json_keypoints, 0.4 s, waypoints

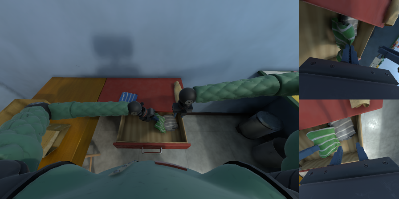R 467 -197 831, 1 0 -100, -1 -100 0, 41. L 470 -52 769, 0 -70 -72, 0 -72 70, 3. Base. Head 0 52. Camera 136 -1 1433, 62 0 -79, 0 -100 0
{"right": {"points": [466.8, -196.9, 951.3, 467.8, -166.4, 831.2, 467.2, -227.6, 831.3]}, "left": {"points": [470.7, 31.5, 855.4, 470.1, -60.2, 777.1, 470.2, -43.9, 761.3]}, "base": [0.0, 0.0, 0.000], "head": [-0.001, 0.900]}

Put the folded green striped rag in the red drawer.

{"right": {"points": [466.9, -196.2, 951.5, 467.8, -165.8, 831.4, 467.3, -227.0, 831.5]}, "left": {"points": [474.5, 106.4, 786.0, 482.5, 10.3, 713.8, 482.6, 23.7, 698.9]}, "base": [0.0, 0.1, 0.000], "head": [0.001, 0.899]}
